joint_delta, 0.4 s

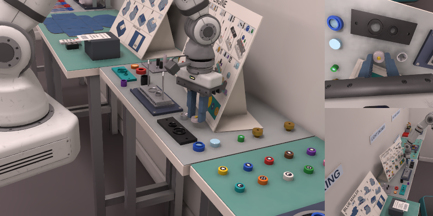R joints 23 29 124 0 27 -27, 454 -171 35, 0 0 -100, -6 100 0, 25. Torso joints 471. Base. Camera -191 -827 481, 57 70 -42, 78 -62 2

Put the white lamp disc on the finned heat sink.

R387473490496539359497 B500500500
